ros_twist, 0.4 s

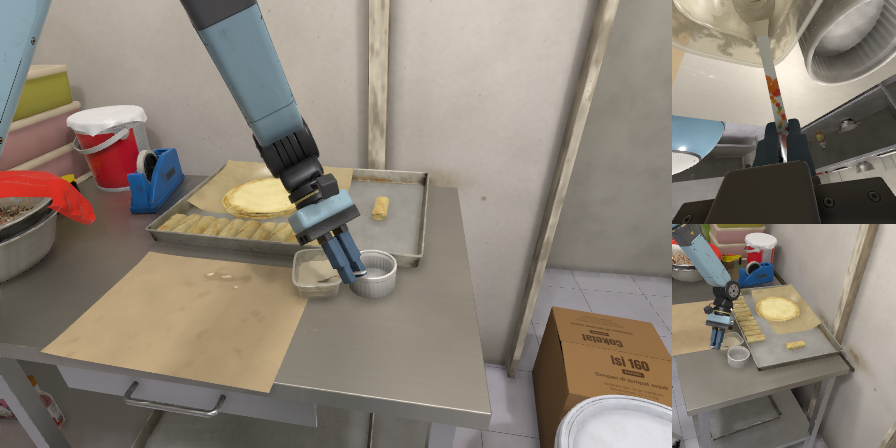R 355 -494 90, -60 -12 -79, 7 -99 9, 11. Camera -57 -202 471, 73 -47 -50, -56 -83 -4

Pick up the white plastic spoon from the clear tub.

twist: {linear: {x: -0.001, y: 0.000, z: 0.003}, angular: {x: 0.01, y: 0.01, z: 0.00}}
gripper: {position: 0.007}
